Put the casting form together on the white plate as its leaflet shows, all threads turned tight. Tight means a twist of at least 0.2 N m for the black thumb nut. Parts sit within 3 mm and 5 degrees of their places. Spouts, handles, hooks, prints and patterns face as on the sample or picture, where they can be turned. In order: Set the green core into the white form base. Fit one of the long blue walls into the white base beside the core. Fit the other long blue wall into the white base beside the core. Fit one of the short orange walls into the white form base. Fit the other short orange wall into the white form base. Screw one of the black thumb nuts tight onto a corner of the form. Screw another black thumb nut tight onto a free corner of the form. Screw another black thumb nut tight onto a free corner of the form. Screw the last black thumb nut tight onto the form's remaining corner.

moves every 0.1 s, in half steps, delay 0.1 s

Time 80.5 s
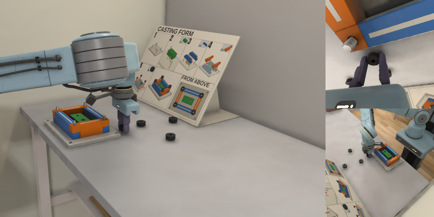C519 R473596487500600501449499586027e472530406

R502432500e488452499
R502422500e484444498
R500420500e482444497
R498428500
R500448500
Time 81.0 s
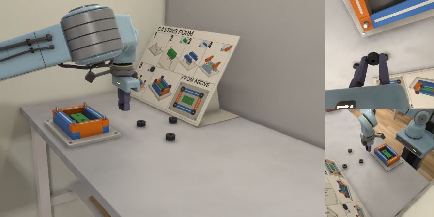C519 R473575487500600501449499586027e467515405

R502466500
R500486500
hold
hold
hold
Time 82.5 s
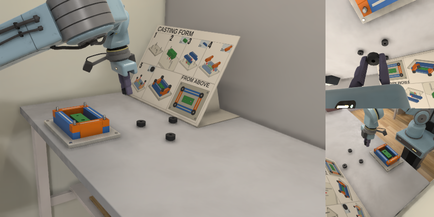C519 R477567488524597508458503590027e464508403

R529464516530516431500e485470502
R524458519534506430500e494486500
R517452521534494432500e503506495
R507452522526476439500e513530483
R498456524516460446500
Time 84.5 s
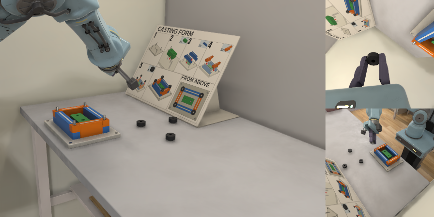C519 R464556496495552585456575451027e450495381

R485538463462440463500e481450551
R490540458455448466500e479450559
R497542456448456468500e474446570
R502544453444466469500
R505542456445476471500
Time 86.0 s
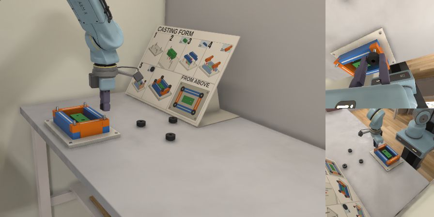C519 R463578473500600501539501408027e435471420

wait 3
R500502500
R500506500
R498510500500498500500
R498514501
R498516501
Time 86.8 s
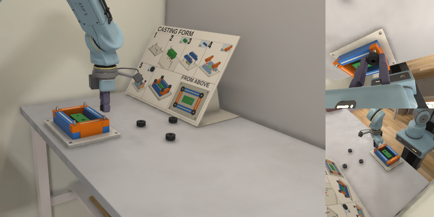C519 R463579473500600501540501408027e436472420

R498516500
R499514498
R500512500
R500508500
R500506500
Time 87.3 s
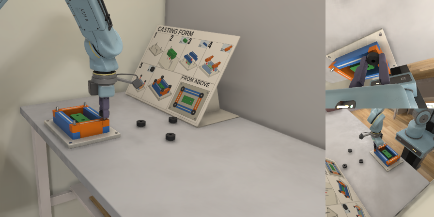C519 R462583473500600501540501408027e438474422

hold
hold
R499504498500524500500
R495504497500552500500
R490502498500580502500
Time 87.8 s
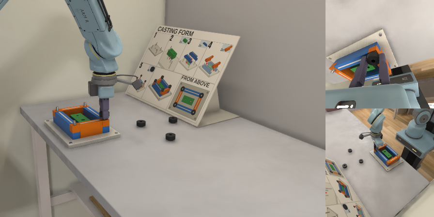C519 R462584473500600501533501406027e438473423

R488502499500602502500
R487502503500612500500
R488502505500614500500
R490502508500614502500
R491502510500618500500
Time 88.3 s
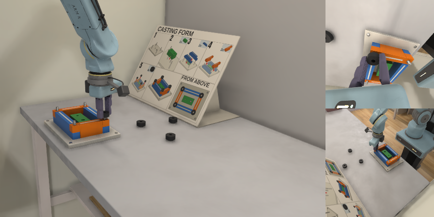C519 R459584474500600500445501416027e431469431

R493502511500618500500
R497502514502618500500
R499502512502616500500
R503502513502618500500
R505502512502618500500
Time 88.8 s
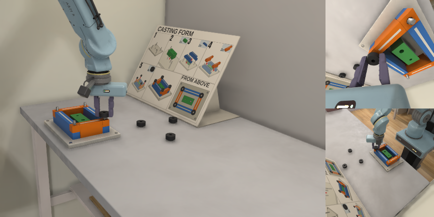C519 R458584477500600500401500513027e424468441

R508502510502618500500
R510502509502618500500
R513502507502616500500
R514502503502618500500
R514502502502616500500
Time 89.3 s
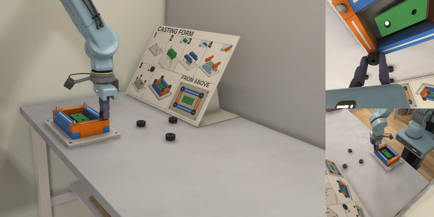C519 R460584480500600500469500595026e419469452

R513502497502618500500
R514502495502618499500
R512502493502616499500
R509502490502618499500
R507502487502616499500
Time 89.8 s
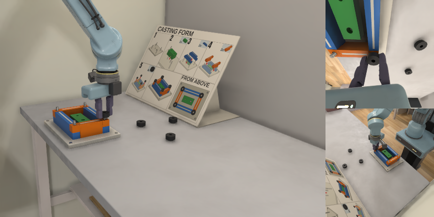C519 R463584479500600500572500569026e414471461

R503500486502616499500
R502500486502618499500
R497500487500618498500
R495500488500618498500
R492500490500614498500
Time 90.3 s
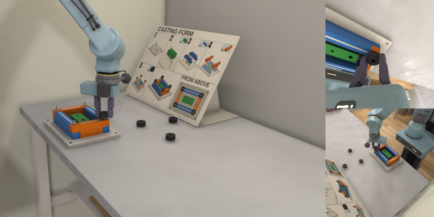C519 R464585475499600500593501464026e408475471

R492500492500596498500
R493500496501572496500
R497500497501540496500
R500500500500514498500
hold
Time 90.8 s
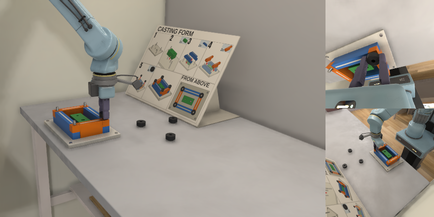C519 R462585473500600501541501409026e402479480

hold
R500500500500500500510
R500500500500500500509
hold
hold
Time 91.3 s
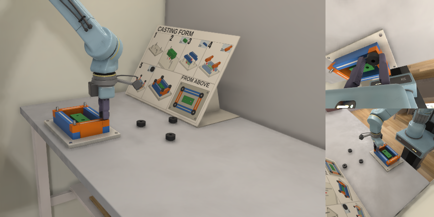C519 R462585473500600501540501408037e402479480

R502500500500490500500
R506500500500468500500
R510500501500440500500
R511500505500410500500
R512500509498390500500
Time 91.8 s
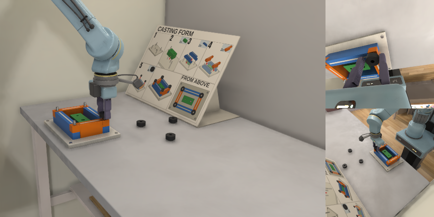C519 R463585473500600500561501421036e404478477

R509500515500384500500
R504500517500382500500
R500500516500382500500
R498500516500382500500
R494500515500382500500
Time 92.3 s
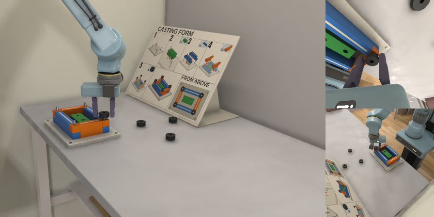C519 R465585477500600500598500518036e411473466

R490500514500384500500
R487500511500386500500
R483500508498384500500
R483500504499382498500
R483500502500382500500
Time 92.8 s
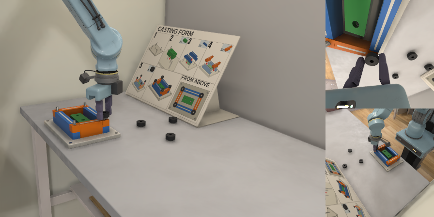C519 R462585480500600500527500596036e416470457

R485500496500382500500
R485500494500384500500
R484498490500384500500
R489500487500384500500
R492500483500384500500
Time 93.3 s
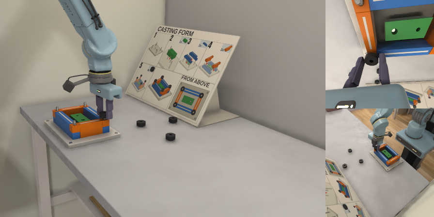C519 R458584479500600501424500565036e421468447

R494502482498384500500
R498500483500384500500
R504500485500382500500
R508500484500382500500
R510500486500384500500
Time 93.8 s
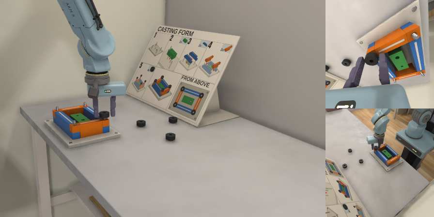C519 R457584475500600500408500461036e427468436

R514500487500388500500
R515502491500390500500
R516502496500392500500
R515500500500396500500
R512500503500414500500
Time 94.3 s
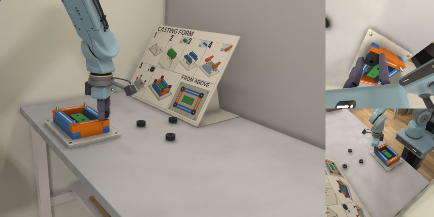C519 R461584472500600500492500400036e434471426

R506500508500436500500
R502500507500464500500
R501500502500490500464
hold
R500500500
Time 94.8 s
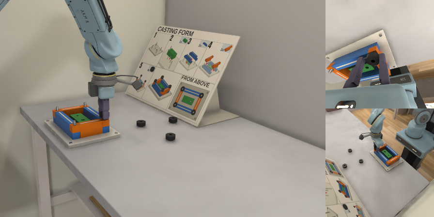C519 R462584473501600500541500409036e438474422

hold
hold
hold
R500500498500504500500
R497500497500524500500
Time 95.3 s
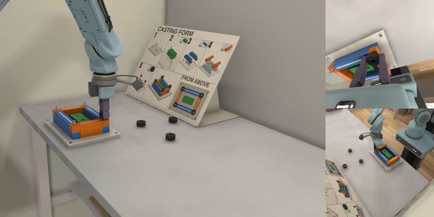C519 R462584473500600500540500409026e438474422

R495500497500552500500
R490500498500580502500
R488500499500602500500
R487500503500612500500
R488500505502614500500
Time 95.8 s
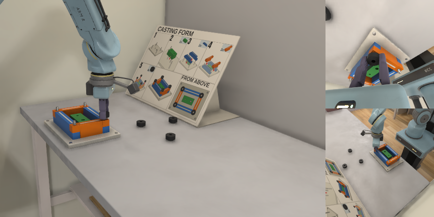C519 R460584473500600500485500401026e434471427

R490500508502614500500
R491500510502616500500
R493500513500616500500
R497500514502620500500
R498500514502618500500
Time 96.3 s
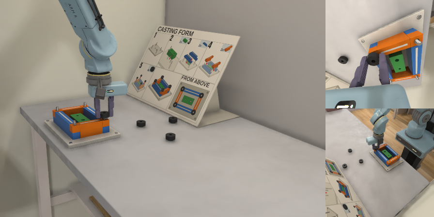C519 R458585475500600500405500469026e427468437

R503500513500616498500
R505500514500618498500
R507500512500618498500
R510500509500618498500
R513500507500616498500
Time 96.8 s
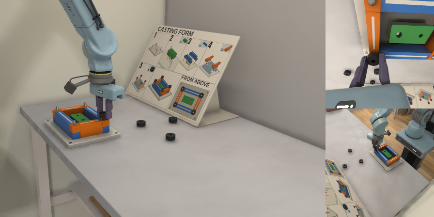C519 R459585479500600500431500572026e421468448

R514500503500618498500
R514500502500616498500
R515500498500618500500
R514500495500616500500
R512500493500618500500
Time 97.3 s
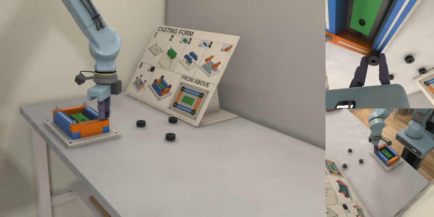C519 R462585480499600500535500594026e416470457

R511500490500620500500
R507500487500616500500
R505500487500618500500
R502500486500618500500
R497500487500618498500
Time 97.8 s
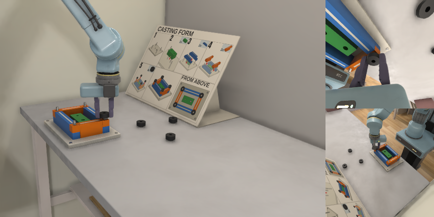C519 R464585477500600500600500509026e411473467

R495500486500618500500
R493500488502616500500
R492500492502596499500
R493500494500572498500
R497498497500542498500
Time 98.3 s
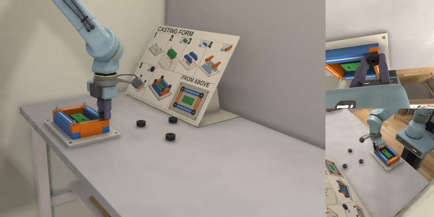C519 R463585474500600500557500418026e403478478

hold
R500498500500502498500
hold
R500498500500500498510
hold
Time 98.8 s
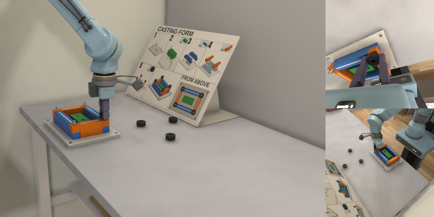C519 R462585473500600500540500408026e402480480

hold
R500500500
R500500500500498500500
R504500499500480500500
R509500498500454500500
R512500501500424500500
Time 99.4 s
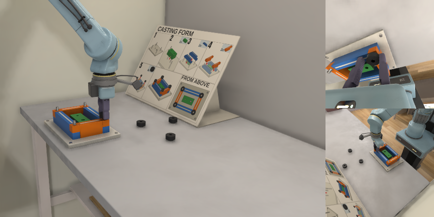C519 R463585473500600500546500411036e402479480

R510500509500398500500
R509500515498386500500
R506500516498384500500
R504500517500382500500
R500500516500384500500
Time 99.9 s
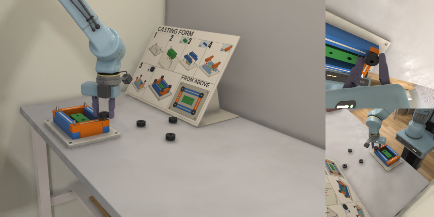C519 R465585476500600500599500485036e409474470

R496500515498384500500
R490500514498382500500
R488500513500382500500
R485498511500384500500
R484500506498384500500
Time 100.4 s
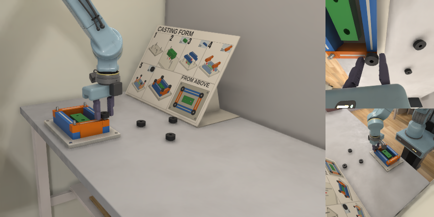C519 R463585480500600501556499583036e415471460

R483500502498384500500
R482500497500382500500
R483500494500382500500
R486500492498382500500
R487500488498384500500
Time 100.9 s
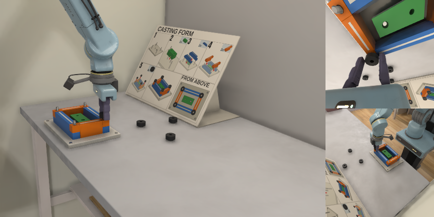C519 R459585480500600501450499587036e419468450

R489500485500384500500
R494500484500382500500
R498502483500384500500
R501500482500384500500
R504500483500384500500
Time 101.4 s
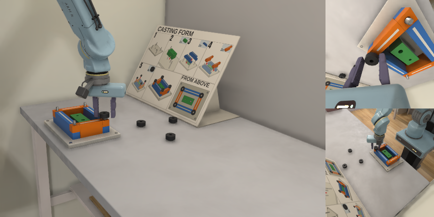C519 R457585476500600501402500481036e426468437

R508500486500384500500
R511500488500384500500
R515500489500386500500
R516502494500390500500
R516502496500392500500
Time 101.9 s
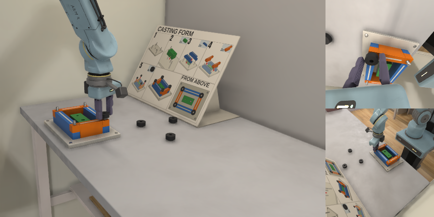C519 R459585473500600501461501408036e432470429

R512500501500406500500
R511500507500424500500
R506500508500450500500
R501500504500478500500
R500500500500496500464
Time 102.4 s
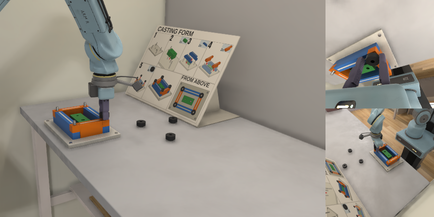C519 R462585473500600501539500408036e438474422

hold
R500500500
hold
hold
hold
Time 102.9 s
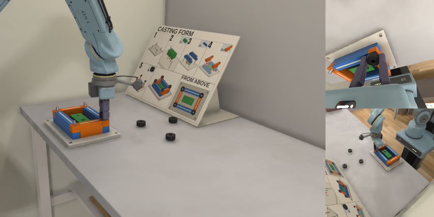C519 R462585473500600501541501409026e439474422

R499500498500514500500
R497500497500538500500
R493500496500564500500
R490500498500590500500
R487500501500606500500
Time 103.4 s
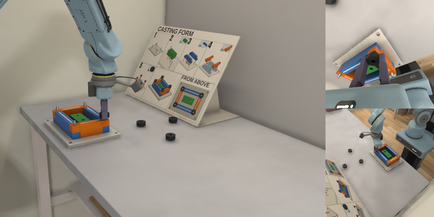C519 R461585473500600501515501401026e437473424

R487500503500610500500
R488500505500612500500
R490500508500614500500
R491500510500618500500
R495500513500618500500
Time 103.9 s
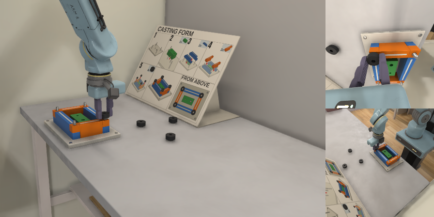C519 R458585474500600500422500437026e429469434

R497500514502618500500
R501500513502618500500
R503500513502620500500
R507500512500618500500
R510500511500618500500
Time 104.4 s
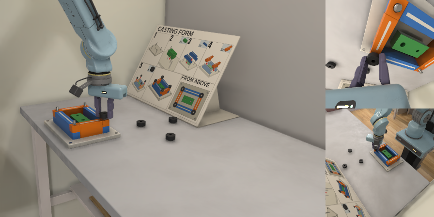C519 R458585478500600500410500543026e423468445

R510500509502618500500
R513500505500618498500
R514500503500618498500
R515500500500618500500
R513500497500616500500
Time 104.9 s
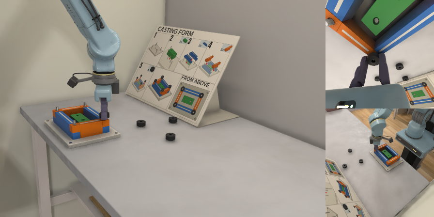C519 R461585480500600500500500600026e418470455

R512500493500618498500
R511500490500618498500
R509500490500618498500
R507500487500618498500
R503500486500616498500
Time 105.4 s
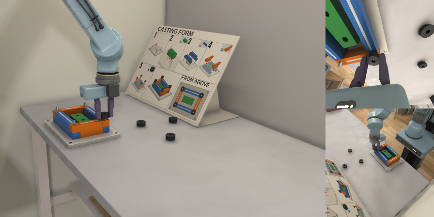C519 R464585478500600500590500543026e413472464

R499500487500616498500
R497500487500616498500
R495500488502616499500e477514533
R492500490500610498500e475516533
R493500494500588498500e478516529
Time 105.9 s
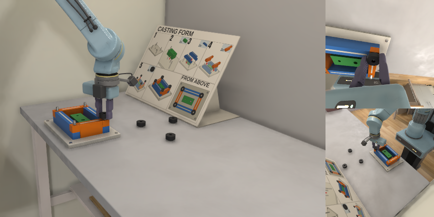C519 R463585474499600500578501438026e406476475

R495498497500560498500e482512522
R499498498500530498500
hold
hold
R500498500500498498510
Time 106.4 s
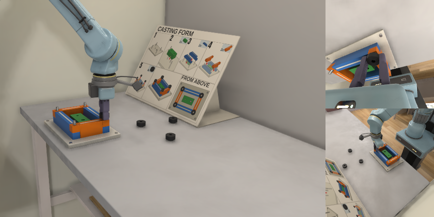C519 R462586473499600500540500408026e403479480

hold
hold
R500500500
R502502500500494500500
R506502500500470500500
